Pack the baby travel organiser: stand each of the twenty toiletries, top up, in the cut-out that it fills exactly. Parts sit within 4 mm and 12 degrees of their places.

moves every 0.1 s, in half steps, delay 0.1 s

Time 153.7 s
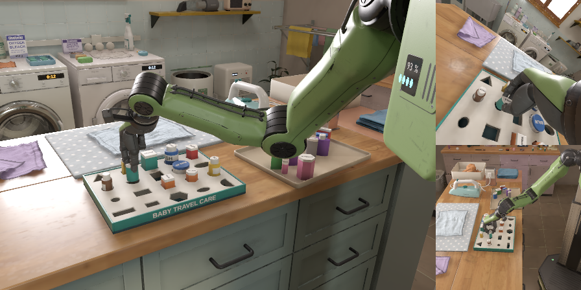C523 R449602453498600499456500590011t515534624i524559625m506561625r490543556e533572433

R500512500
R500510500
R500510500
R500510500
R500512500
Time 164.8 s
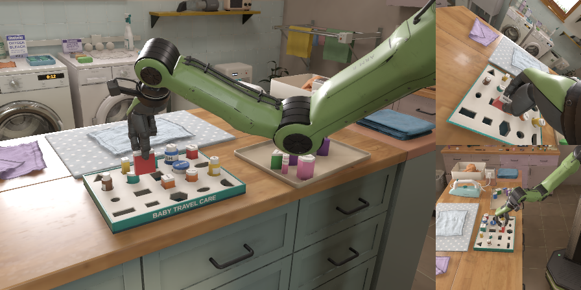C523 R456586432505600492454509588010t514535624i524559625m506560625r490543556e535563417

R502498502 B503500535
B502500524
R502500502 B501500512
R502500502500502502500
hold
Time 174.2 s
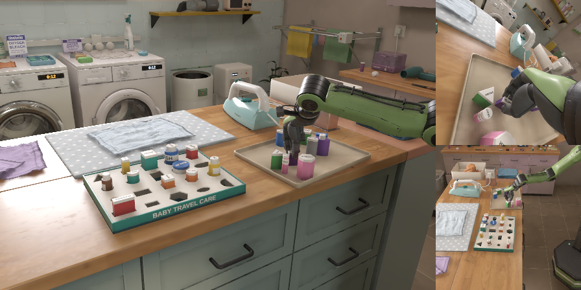C523 R552608492509600501487500599013t515531624i524558625m507560625r490540566e620568440

Rt502514497i499498499m499494498r500500497
Rt501511497i499495498
Rr500500497
Rt500509497i499494498r500500497
hold
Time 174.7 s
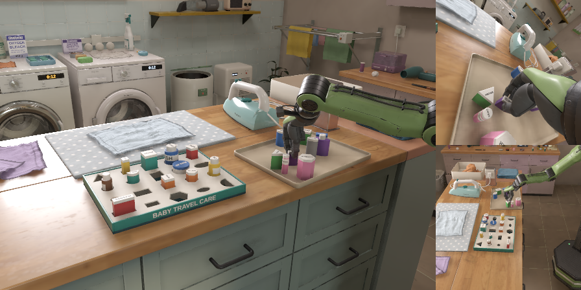C523 R552609492509600501487500599010t515535624i524560625m506559625r490540562e620568440

R500498500r500500497
R500490500
R500476500501500497500
R500456500503500497500r500501498
R498438501503502497500
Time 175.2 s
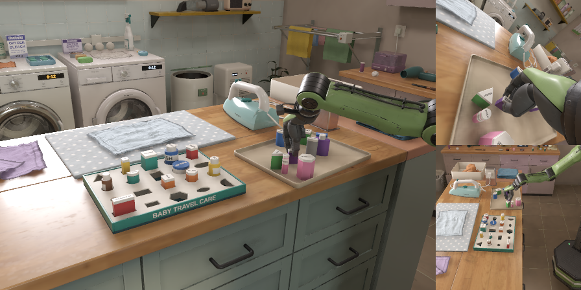C523 R552606492510599502487500599010t515535624i523560625m506559625r490540559e620568441

R497428499503502497500
R497428499503502497500r500501499
R498446505
R496468508
R496486506
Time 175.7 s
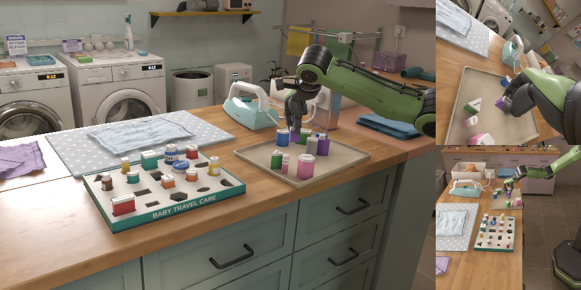C523 R551590492512599504488497599010t515535624i523560625m506559625r490542556e617563444

hold
hold
hold
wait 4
B501500504
B504500514
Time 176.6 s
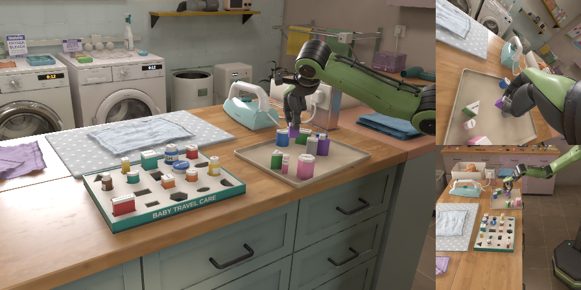C523 R551588493512599504488498599010t515535624i523560625m506559625r490542556e616562445

B508500528
R495502497500500500500 B512500541
R493502498t500508497m500494497r499501499 B515501552
B518501561
B519501566
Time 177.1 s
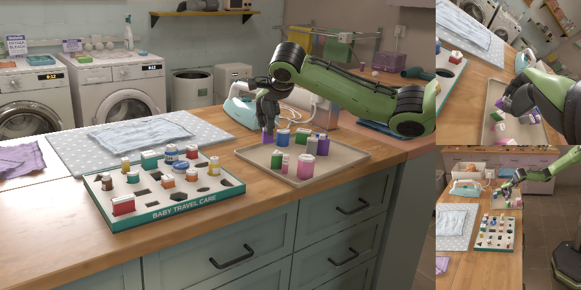C523 R527588480511599505476498597010t515534624i523559625m506559625r490542556e598562441

R500498498 B520501569
B520501570
B519501567
R500500498 B517501561
B514501552
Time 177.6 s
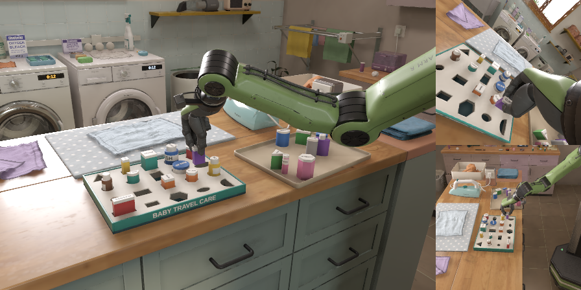C523 R484588445510599508452498587010t514534624i523559625m506558625r489543555e563562426

B510500540
B506500527
R504498503 B503500514
hold
R502500502
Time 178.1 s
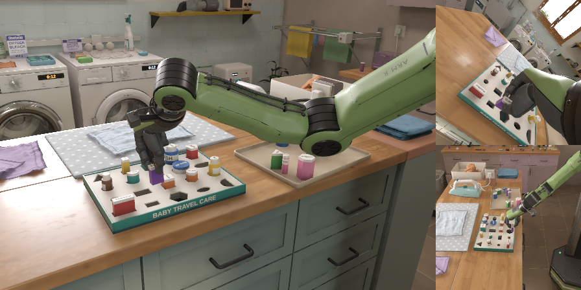C523 R467588425509599509441498581010t514534624i523559625m506558625r489543555e548562415

hold
hold
R488502510498504502500 B500500500
R480510519498506502500
R482540519496504501500
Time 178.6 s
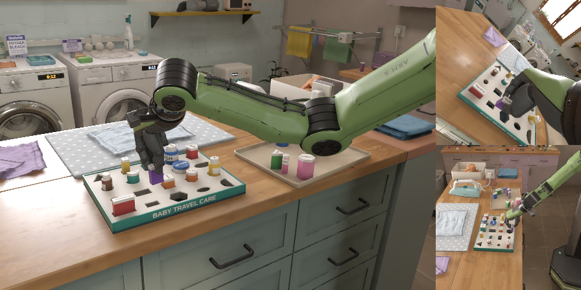C523 R466589425508599509442498581010t514534624i523559625m506558625r489543555e547562415

R490566512495502503500
R497562506
R500542502498500502500
R500522500
R500510498
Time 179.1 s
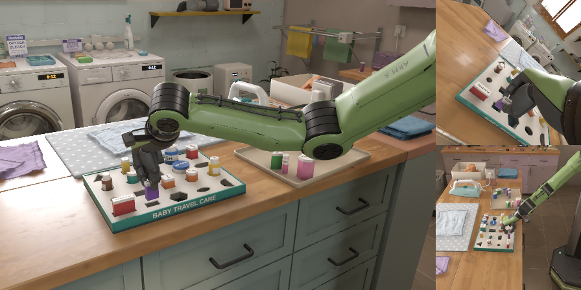C523 R463602428507600505444500583010t514534624i523559625m506558625r489543555e548564413

hold
hold
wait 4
R502500500
hold
hold
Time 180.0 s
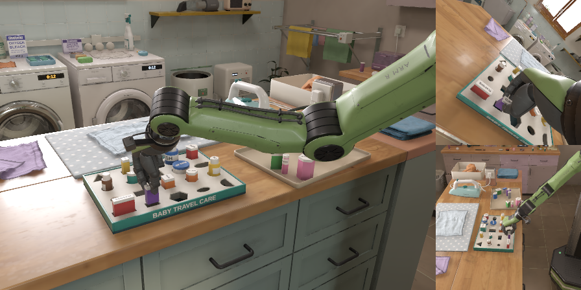C523 R464602428507600505444500583010t514534624i523559625m506558625r489543555e548564413

hold
R500502500
R500506500500502502500
R500508500
R502510500500502502500
R500510500
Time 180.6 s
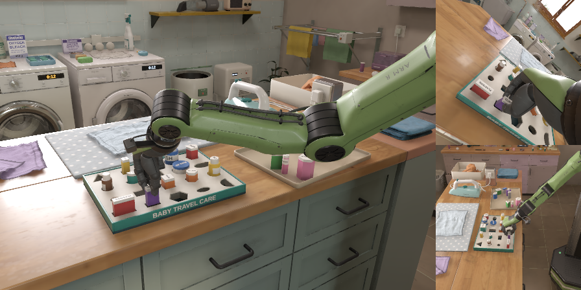C523 R464603429506600505444499583010t514534624i523559625m506558625r489543555e549564413

R500510500
R500508500500500500500
R500508498
R500508498500498500500
R500508500
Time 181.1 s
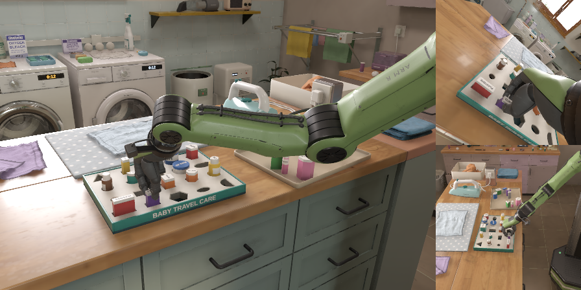C523 R464606429506600504444500583010t514534624i523559625m506558625r489543555e549565413

R500508500
R500508500
R500508500
hold
hold
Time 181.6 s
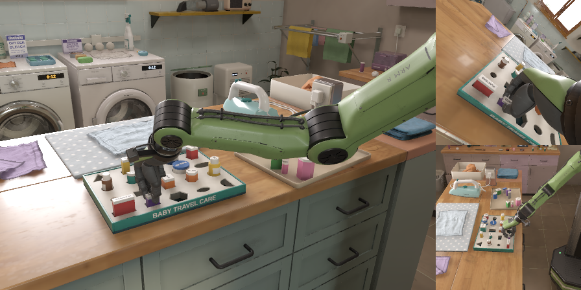C523 R464608429506600504444500583010t514534624i523559625m506558625r489543555e550566413

R500500500500500500500
hold
Rt500504499i500498499m500498499
R500498498t500501500i500501500m500499500
R500496500t500499500i500502500m500502500
R500496500t500497500i500503500m500503500
R500492500
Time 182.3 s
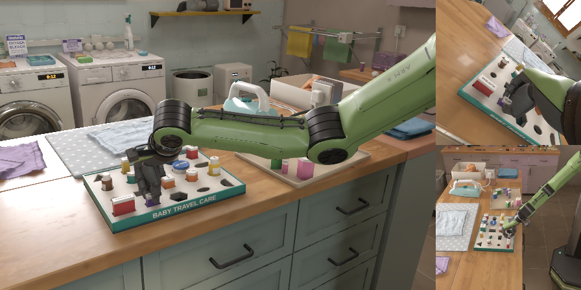C523 R464608429506600504444500583013t514532624i523560625m506560625r489543555e550566413

R500484498
R502468500502502502500i500502500m500503500r500498504
R504448501503504505500t501499500r500499505
R511446498504506513500t501491501i500510501m500510501r500500506
R521460496504510523500t501486501i500514501m500514501r501499506
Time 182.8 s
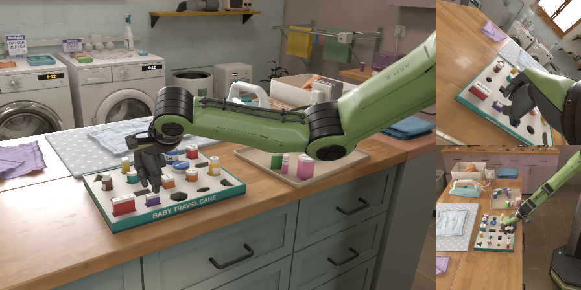C523 R464600429503600506446497584019t515530624i523564625m506564625r489542559e550564415

R532480492500510531500
R538492485498508534500r501498504
R542500473493506535500r500499502
R547502464487504534500
R551502455484502532500
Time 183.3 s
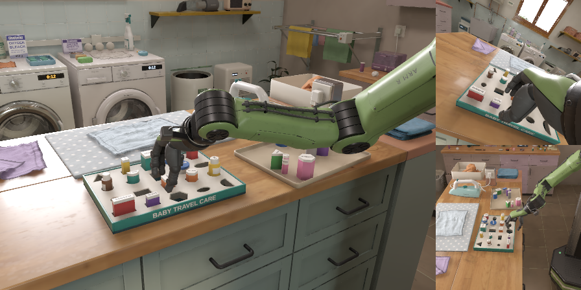C523 R472596424474597505455484588046t515517625i523577626m506577626r490540566e563566425

R557502448480500529500
R559504444477498524500
R557504446476498520500
R547504454479498514500
R533504466484498509500
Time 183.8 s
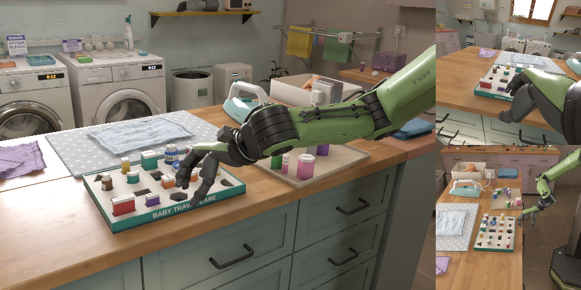C523 R486595411453587487457491590046t515516625i523577626m506577626r490540566e580562436

R519504477491498504500
R508502489
hold
hold
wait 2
B500500497
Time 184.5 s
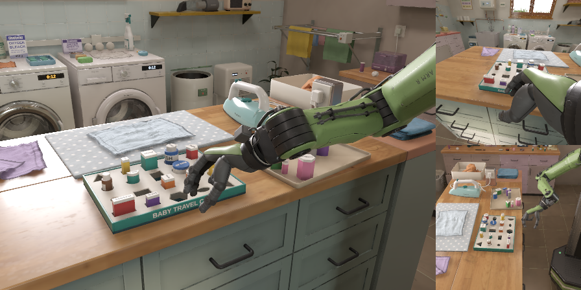C523 R490596407451585481457495590046t515516625i523577626m506577626r490540566e584561438

B499500487
B497500473
R502500502 B495500459
B494500448
R504500502 B493500438
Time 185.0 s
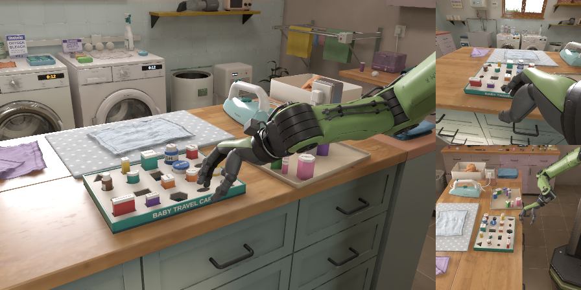C523 R498596419450585486465495593046t515516625i523577626m506577626r490540566e592561440

B492500430
R502500500500502500500 B492501425
B492501423
B491501424
B492501428
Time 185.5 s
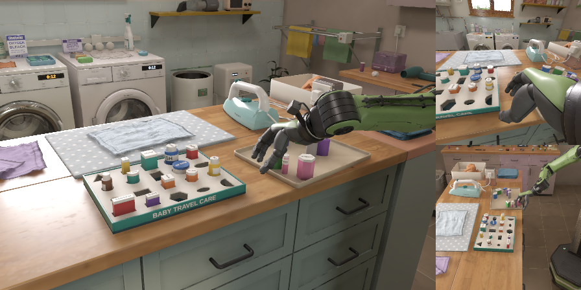C523 R532596454448585501494495600046t515516625i523577626m506577626r490540566e630561447

B493501434
B494500441
B494500452
R497498499 B496500464
B497500477
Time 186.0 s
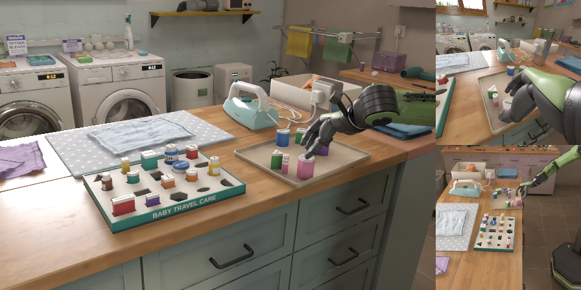C523 R558596470449585511513495599046t515516625i523577626m506577626r490540566e652561445

R497500499500498500500
R496500500
hold
hold
hold
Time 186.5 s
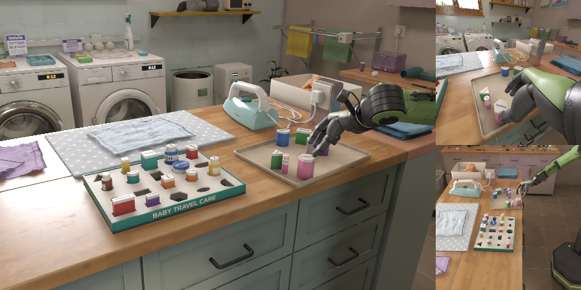C523 R561596472449585512515495599046t515516625i523577626m506577626r490540566e657561444

R500502500
R499512503497502499500
R497522503497502497500
R489532505495502498500
R483536505493500499500
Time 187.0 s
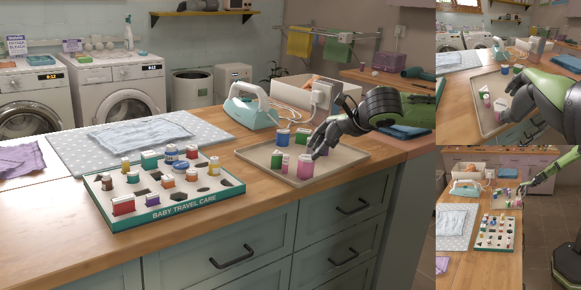C523 R561599472450586511516496599046t515516625i523577626m506577626r490540566e656563442

R484530503
R487518501497498499500t500506500i500495500m500495500
R494510501m500494500
Rt500506500i500494500m500494500
R500502500t500505500i500494500m500494500
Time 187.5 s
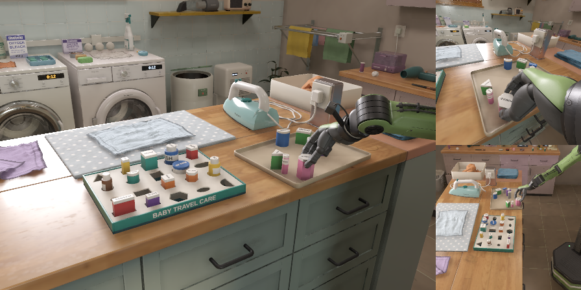C523 R558605473451587508515500599037t515521625i523573626m506573626r490540566e652568438

Rt500500499i500494500m500494500
Rt500503499i500499499m500498499
R500502500500500500500t500508498i500498499m500498498r500500499
Rt501514498i500497499m500497498r500500497
R499500498t501514497i500495499m500496498
R500498500i499495499m500495499r500500497
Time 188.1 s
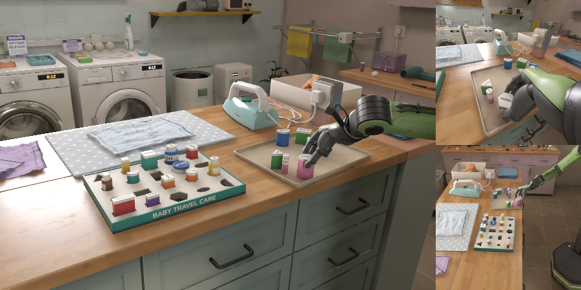C523 R558605473451587507515500599034t515522624i524570625m506570625r490540565e652568438

R498488501t500512498r500500497
R498472501503502501500t500511498i499494499
R499446498507504501500m500494498r500500497
R497428497509504500500
R477420501510502498500t501511498r500501497
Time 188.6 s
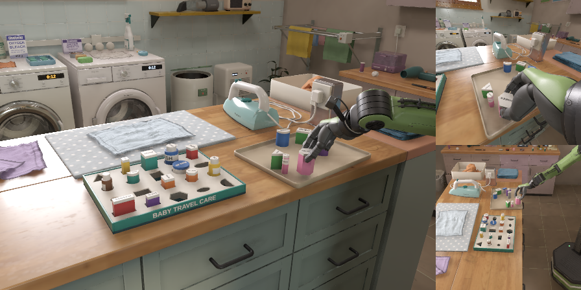C523 R558597473450586511517497599033t515523624i524570625m507571625r490540560e651566441

R450426506507500495500
R419452505499494492500
R399480498492486492500r500501499
R392494488489480496500
R393498479490476498500
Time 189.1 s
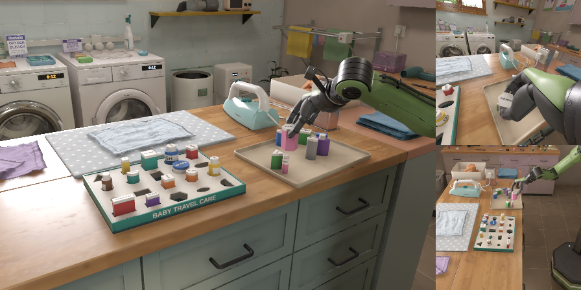C523 R542585473454588509512496599033t515523624i524570625m507570625r490541557e631572438

R395498469491474500500t502512498r500501499
R398498461491472500500
R400500456494472501500
R403500453494472502500
R405500447495472504500
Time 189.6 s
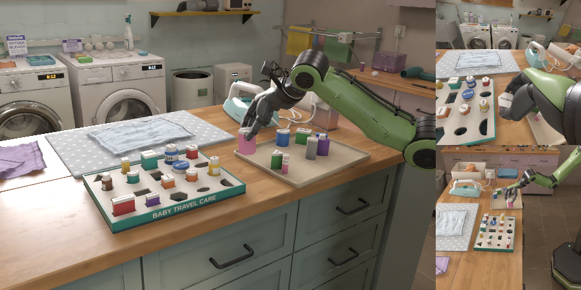C523 R515585465456589491488504599033t516523624i524570625m507570625r490543556e604575427

R408500444498472505500
R410500439501470506500
R411504436501470506500
R414512433501472506500
R423522433502474506500
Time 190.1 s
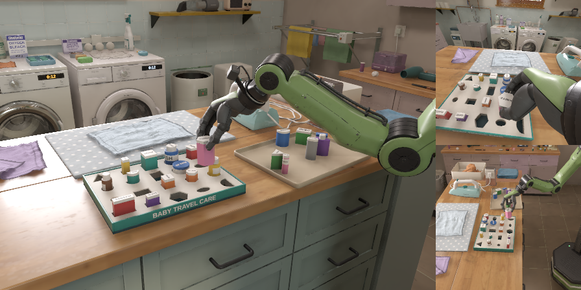C523 R490585449457587478462505593033t516523624i524570625m507570625r490543556e586572416

R445544450502480506500
R470560472502488504500
R491556489
R498536496
R500520500
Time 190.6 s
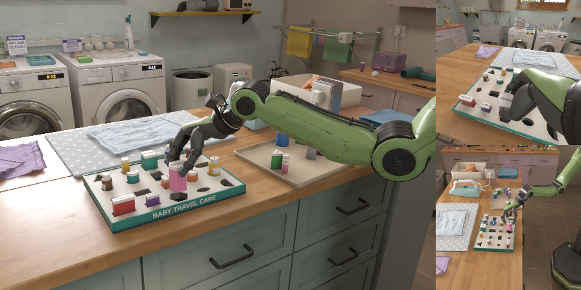C523 R478596438458586472448502586033t516523624i524570625m507570625r490543556e581571408

R500510500
hold
hold
hold
R502500499503498501500
R506502498505496502500
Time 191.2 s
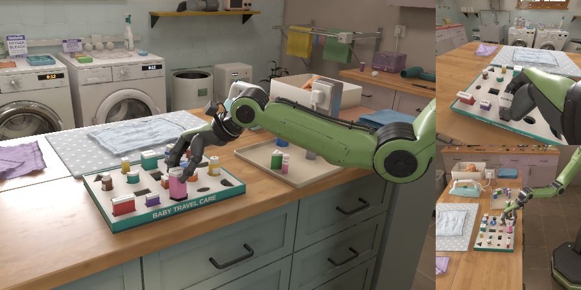C523 R478599438457586472448502586033t516523624i524570625m507570625r490543556e581571408

R506504498
R504506498
R500508500
R500512500
R500510500
